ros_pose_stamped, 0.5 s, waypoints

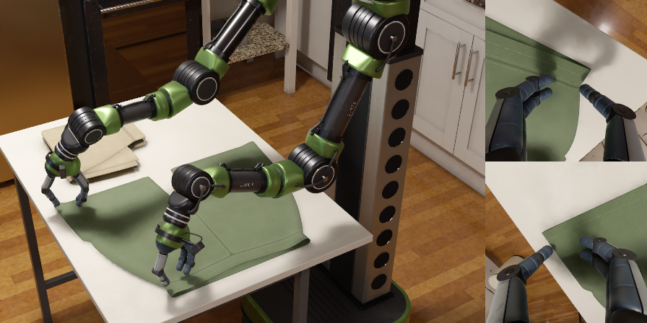R 772 -151 37, 2 -1 -100, -95 32 -2, 41, tips 0 -30 146, 12 28 147, -12 28 147. L 652 254 37, 2 1 -100, 93 36 2, 41, tips 0 30 146, 12 -29 147, -12 -29 147. Base. Camera 1206 1531 1287, -42 -72 -56, -86 50 0
right_pose: {position: {x: 0.7716, y: -0.1515, z: 0.0375}, orientation: {x: -0.581, y: 0.814, z: -0.008, w: 0.006}}
right_gripper: {position: 0.0408}
right_thumb: {thumb_x: 0.0000, thumb_y: -0.0295, thumb_z: 0.1457}
right_index: {index_x: 0.0115, index_y: 0.0284, index_z: 0.1466}
right_middle: {middle_x: -0.0115, middle_y: 0.0284, middle_z: 0.1466}
left_pose: {position: {x: 0.6525, y: 0.2536, z: 0.0370}, orientation: {x: 0.567, y: 0.824, z: 0.008, w: 0.006}}
left_gripper: {position: 0.0411}
left_thumb: {thumb_x: 0.0000, thumb_y: 0.0297, thumb_z: 0.1455}
left_index: {index_x: 0.0115, index_y: -0.0285, index_z: 0.1466}
left_middle: {middle_x: -0.0115, middle_y: -0.0285, middle_z: 0.1466}
base: {forward: 0.0000, left: 0.0000, turn_left: 0.000}

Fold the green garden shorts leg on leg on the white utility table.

right_pose: {position: {x: 0.7720, y: -0.1511, z: 0.0158}, orientation: {x: -0.581, y: 0.814, z: -0.008, w: 0.006}}
right_gripper: {position: 0.0411}
right_thumb: {thumb_x: 0.0000, thumb_y: -0.0302, thumb_z: 0.1452}
right_index: {index_x: 0.0115, index_y: 0.0280, index_z: 0.1465}
right_middle: {middle_x: -0.0115, middle_y: 0.0280, middle_z: 0.1465}
left_pose: {position: {x: 0.6527, y: 0.2541, z: 0.0159}, orientation: {x: 0.567, y: 0.824, z: 0.008, w: 0.006}}
left_gripper: {position: 0.0413}
left_thumb: {thumb_x: 0.0000, thumb_y: 0.0298, thumb_z: 0.1459}
left_index: {index_x: 0.0115, index_y: -0.0281, index_z: 0.1467}
left_middle: {middle_x: -0.0115, middle_y: -0.0281, middle_z: 0.1467}
base: {forward: -0.0001, left: -0.0001, turn_left: 0.000}
